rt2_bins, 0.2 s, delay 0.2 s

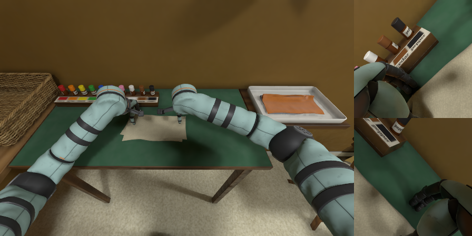R 624 -9 12, -1 1 -100, 100 0 -1, 53, tips 12 7 105, 18 72 105, 4 72 105. L 617 180 13, 0 0 -100, -100 0 0, 53, tips 13 -6 104, 18 -72 106, 3 -72 105. Base. Head 0 34. Camera 214 1 471, 65 0 -76, 0 -100 0

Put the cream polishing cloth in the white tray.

0 128 128 128 128 128 128 106 129 132 128 128 125 128 128 125 128 128 128 128 128 128 128 106 128 124 128 129 130 127 128 131 128 128 128 128 128 128
